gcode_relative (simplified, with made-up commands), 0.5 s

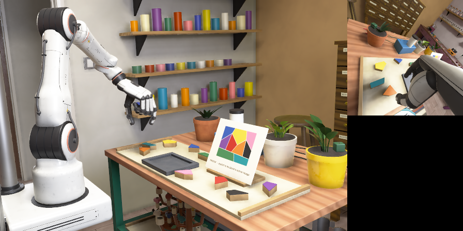R 510 281 165, 1 2 -100, 73 -68 0, 40, tips 21 24 177, 22 109 178, 9 62 106, -14 57 94, -30 56 85. Base. Camera -204 -1054 483, 54 82 -20, 83 -56 -4

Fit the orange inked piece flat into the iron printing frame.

G91 G1 X-0.1 Y0.4 Z-44.1
